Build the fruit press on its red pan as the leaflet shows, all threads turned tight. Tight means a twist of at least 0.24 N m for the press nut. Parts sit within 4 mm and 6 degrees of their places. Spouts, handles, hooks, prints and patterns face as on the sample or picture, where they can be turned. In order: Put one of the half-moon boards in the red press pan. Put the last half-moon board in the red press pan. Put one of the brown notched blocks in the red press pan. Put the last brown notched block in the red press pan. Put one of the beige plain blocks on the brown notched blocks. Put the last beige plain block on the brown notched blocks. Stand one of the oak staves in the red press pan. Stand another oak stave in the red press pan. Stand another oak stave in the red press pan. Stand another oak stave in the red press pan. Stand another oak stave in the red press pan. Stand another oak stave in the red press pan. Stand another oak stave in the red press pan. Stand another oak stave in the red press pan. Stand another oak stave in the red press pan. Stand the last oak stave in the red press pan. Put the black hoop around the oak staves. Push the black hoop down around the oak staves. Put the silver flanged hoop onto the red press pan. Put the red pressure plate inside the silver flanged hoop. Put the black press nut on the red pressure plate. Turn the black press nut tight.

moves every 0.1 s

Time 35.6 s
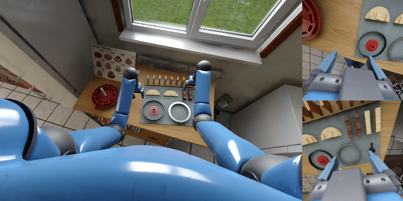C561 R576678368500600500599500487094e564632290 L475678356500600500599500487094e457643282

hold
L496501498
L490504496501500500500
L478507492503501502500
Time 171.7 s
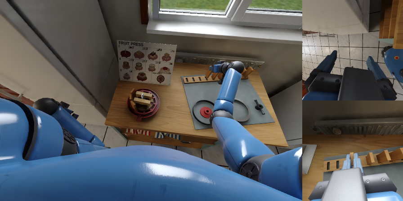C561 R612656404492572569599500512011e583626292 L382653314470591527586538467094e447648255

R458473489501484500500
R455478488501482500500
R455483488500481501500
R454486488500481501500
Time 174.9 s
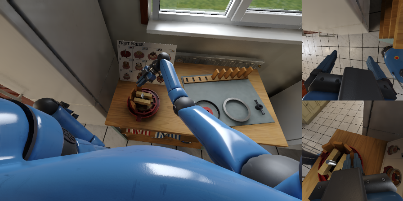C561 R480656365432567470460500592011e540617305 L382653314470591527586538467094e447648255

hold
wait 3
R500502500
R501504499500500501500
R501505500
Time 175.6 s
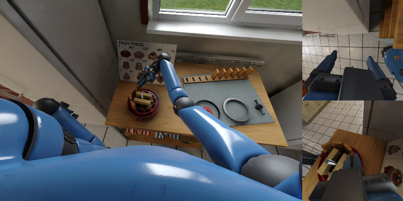C561 R481658365431566470460500592011e540617305 L382653314470591527586538467094e447648255

R501506501500500500500
R500507500501500497500
R497508498502500496500
R496508498502500496500
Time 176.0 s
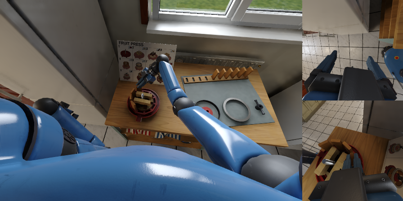C561 R480661365434569471460500592011e539617305 L382653314470591527586538467094e447648255

R498507499502500497500
R499505499
hold
R500500500
hold
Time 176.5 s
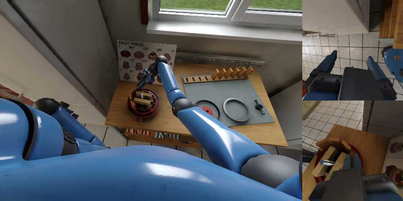C561 R479663364435571472460500592011e539618304 L382653314470591527586538467094e447648255

hold
R500499500500500500510
hold
hold
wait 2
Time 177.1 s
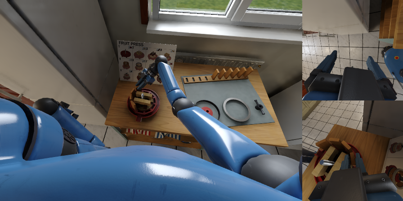C561 R479663365435571472460500592021e539618304 L382653314470591527586538467094e447648255

hold
R500499500500500500515
R500496499
R500491499
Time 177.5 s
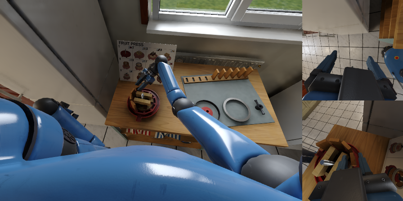C561 R479662364435571472460500592036e539618304 L382653314470591527586538467094e447648255

R500485500
R500481500
R500483500
R500490500
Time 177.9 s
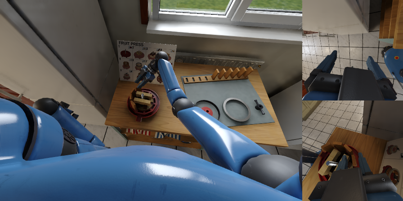C561 R479655365435571472460499592036e539618304 L382653314470591527586538467094e447648255

R500495500
hold
hold
hold
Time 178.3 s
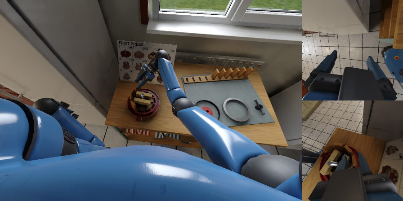C561 R479654365435571472460500592036e539618304 L382653314470591527586538467094e447648255

hold
hold
hold
B500498500
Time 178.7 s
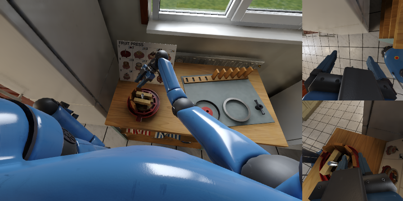C561 R479654365435571472460500592036e539618304 L382653314470591527586538467094e447648255

B500489500
B500474500
B500460500
B500450499
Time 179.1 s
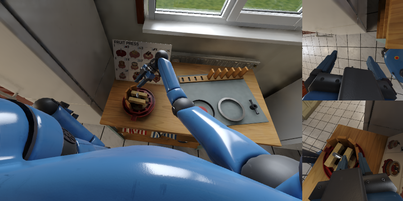C561 R480654364436571472460500592036e538618304 L383654314471592527587537467094e446648255

B501447499
B501449499
B500459499
B500473500
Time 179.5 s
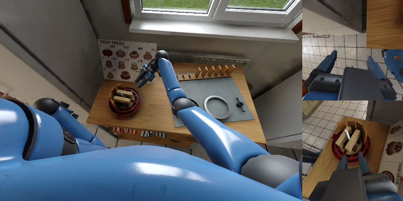C561 R478654365435571472460499592036e535618304 L381653314470591527586539467094e443648255

B500489500
hold
hold
hold
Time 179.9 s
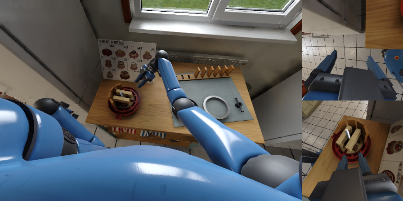C561 R480654364436571472460500592036e540618304 L383654314470592527587538467094e448648255

hold
hold
hold
hold
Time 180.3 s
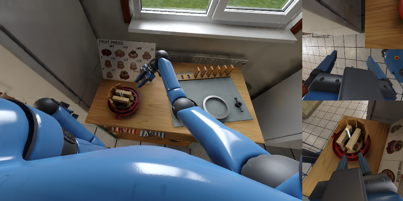C561 R479654365435571472460499592036e538618304 L382653314470591527586538467094e446648255

hold
hold
R507500502
R517500506500502500500
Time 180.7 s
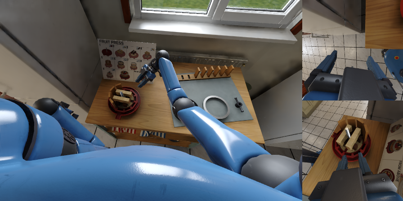C561 R482654365435571472460500592036e539618304 L382653314470591527587538467094e447648255

R529500511500507500500
R536500514500512500500
R537499514500516500500
R534499514500518500500
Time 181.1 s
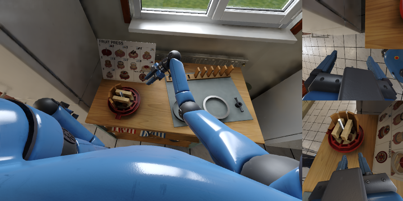C561 R496654371431571486479500598036e547622302 L382653314470591527586538467094e447648255

R532499514500518500500
R532499514500518500500
R532499515500518500500
R532500515500518500500
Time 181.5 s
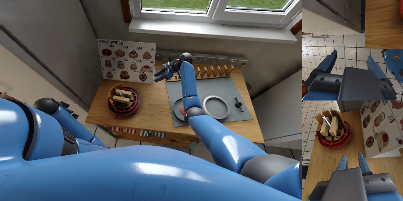C561 R511654378430571505507500600036e554627297 L382653314470591527586538467094e447648255

R532500515500518500500
R532500515500518500500
R533500515500518499500
R533500515500518499500
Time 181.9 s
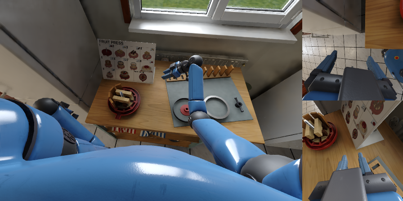C561 R525654385434571524534500594036e559630293 L382653314470591527586538467094e447648255

R533500515500518500500
R534501515500518500500
R534501514500518500500
R534501514500518500500
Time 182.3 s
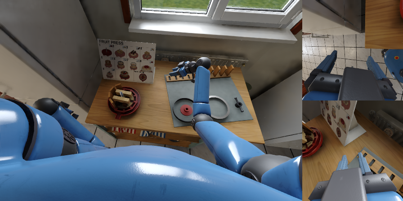C561 R541654391443571541559500581036e563632290 L382653314470591527586538467094e447648255

R534502514500518500500
R534502514500518500500
R535502514500519499500
R535503513500518499500
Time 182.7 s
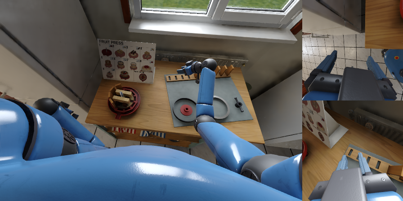C561 R556655397457572555579500561036e566633289 L382653314470591527586538467094e447648255

R535503513500518500500
R535503513500518500500
R535503512500518499500
R535503512500519499500
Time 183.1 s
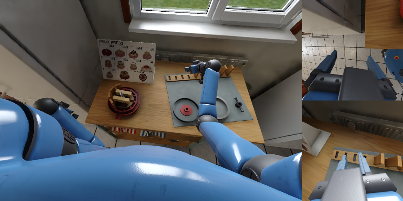C561 R572657403474572565593500537036e569632289 L382653314470591527586538467094e447648255

R535504512500519500500
R536505512500517500500
R537506512500515500500
R536506512500512500500
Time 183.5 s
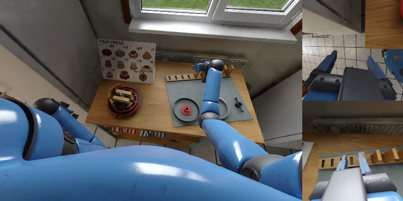C561 R588660408491572569599501513036e571630291 L382653314470591527586538467094e447648255

R527505509500507500500
R517502506
R507501503
hold
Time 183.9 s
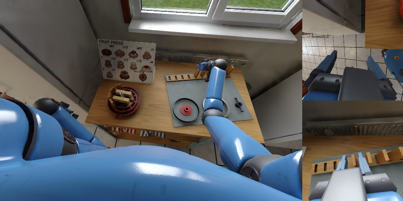C561 R594661411493572569600501509036e574627294 L382653314470591527586538467094e447648255

R500500499
hold
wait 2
R499504500
R499509500500501499500
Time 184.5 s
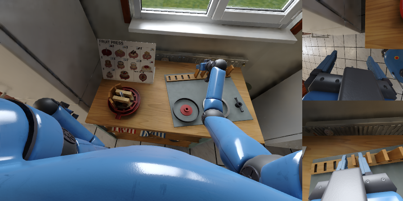C561 R594661411493572569600500509036e574627294 L382653314470591527586538467094e447648255

R500513499
R500515499
R501513500
R500509500
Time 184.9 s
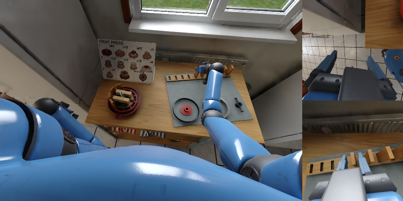C561 R594668410494572569600500508036e574628294 L382653314470591527586538467094e447648255

R500504500
hold
hold
R500500500500500500464
hold
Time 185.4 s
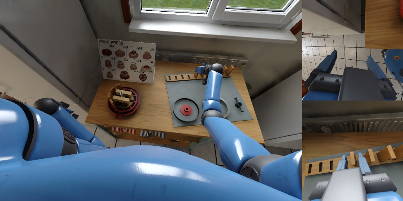C561 R594669410495572569600500508036e574628294 L382653314470591527586538467094e447648255

hold
hold
hold
hold
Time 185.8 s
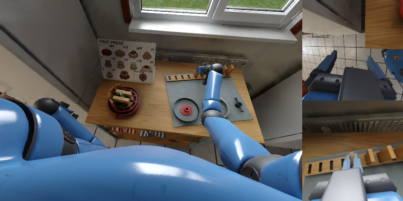C561 R594669410495572569600500508011e574628294 L382653314470591527586538467094e447648255

R500498500
R500491500
R499484499
R494477498
